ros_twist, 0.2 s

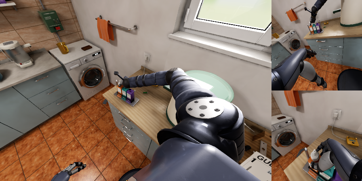R 673 -420 152, 56 23 -80, 39 -92 0, 25, tips 15 19 124, 15 74 125, 6 43 74, -10 40 66, -21 40 59. L 302 121 147, -18 -29 -94, -66 74 -10, 96, tips 15 12 123, 21 -106 124, 4 -106 125, -13 -107 122, -28 -104 102. Base. Head -44 47. Camera 107 -56 776, 49 -47 -73, -69 -72 0

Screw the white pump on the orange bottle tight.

right_twist: {linear: {x: 0.002, y: -0.002, z: 0.022}, angular: {x: -0.14, y: 0.42, z: 0.00}}
right_gripper: {position: 0.025}
right_thumb: {thumb_x: 0.000, thumb_y: 0.000, thumb_z: 0.000}
right_index: {index_x: 0.000, index_y: 0.000, index_z: 0.000}
right_middle: {middle_x: 0.000, middle_y: 0.000, middle_z: 0.000}
right_ring: {ring_x: 0.000, ring_y: 0.000, ring_z: 0.000}
right_little: {little_x: 0.000, little_y: 0.000, little_z: 0.000}
left_twist: {linear: {x: 0.000, y: 0.000, z: 0.000}, angular: {x: 0.00, y: 0.00, z: 0.00}}
left_gripper: {position: 0.096}
left_thumb: {thumb_x: 0.000, thumb_y: 0.000, thumb_z: 0.000}
left_index: {index_x: 0.000, index_y: 0.000, index_z: 0.000}
left_middle: {middle_x: 0.000, middle_y: 0.000, middle_z: 0.000}
left_ring: {ring_x: 0.000, ring_y: 0.000, ring_z: 0.000}
left_little: {little_x: 0.000, little_y: 0.000, little_z: 0.000}
cmd_vel: {linear: {x: 0.000, y: 0.000}, angular: {z: 0.00}}
head: {pan: 0.00, tilt: 0.00}
